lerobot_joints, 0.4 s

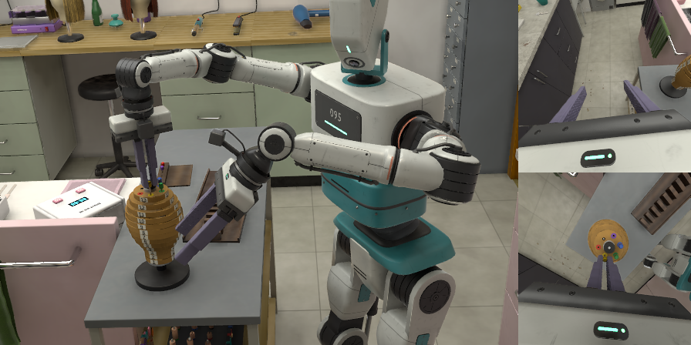R joints 112 6 -101 41 111 -101 126, 590 -100 286, 0 0 -100, -100 2 0, 10. L joints 117 56 -101 95 -89 58 21, 632 252 325, 66 -25 -71, -35 -93 -1, 91. Torso joints 402. Base. Camera 946 1288 994, -37 -81 -45, -90 44 -6
{"right_j1.pos": 112.0, "right_j2.pos": 5.7, "right_j3.pos": -100.7, "right_j4.pos": 40.7, "right_j5.pos": 110.7, "right_j6.pos": -101.2, "right_j7.pos": 125.9, "right_grip.pos": 8, "left_j1.pos": 116.8, "left_j2.pos": 55.7, "left_j3.pos": -100.5, "left_j4.pos": 94.8, "left_j5.pos": -89.4, "left_j6.pos": 58.4, "left_j7.pos": 21.3, "left_grip.pos": 71, "t1.pos": 402.4, "forward.pos": 0.0, "left.pos": 0.0, "turn_left.pos": 0.0}

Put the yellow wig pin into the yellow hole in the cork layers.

{"right_j1.pos": 110.7, "right_j2.pos": 7.0, "right_j3.pos": -100.6, "right_j4.pos": 43.4, "right_j5.pos": 110.0, "right_j6.pos": -99.4, "right_j7.pos": 127.1, "right_grip.pos": 0, "left_j1.pos": 116.8, "left_j2.pos": 55.6, "left_j3.pos": -100.5, "left_j4.pos": 94.7, "left_j5.pos": -89.4, "left_j6.pos": 58.3, "left_j7.pos": 21.3, "left_grip.pos": 71, "t1.pos": 402.4, "forward.pos": -0.1, "left.pos": 0.0, "turn_left.pos": 0.0}
